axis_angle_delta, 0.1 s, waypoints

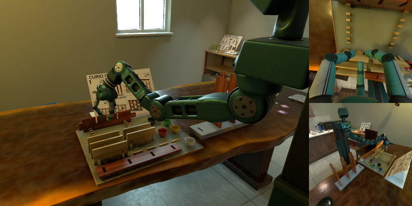R 662 196 147, 0 6 -100, -51 -86 -5, 29, tips 0 -23 152, 20 11 153, -20 11 152. Base. Camera -197 542 605, 74 -54 -39, -58 -81 2

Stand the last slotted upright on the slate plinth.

position: -0.1 0.0 0.1; rotation: 0.12 -0.99 0.04 0.1; gripper: 2.9; thumb: 0.0 0.0 0.0; index: 0.0 0.0 0.0; middle: 0.0 0.0 0.0
base: 9.2 -0.4 -5.0
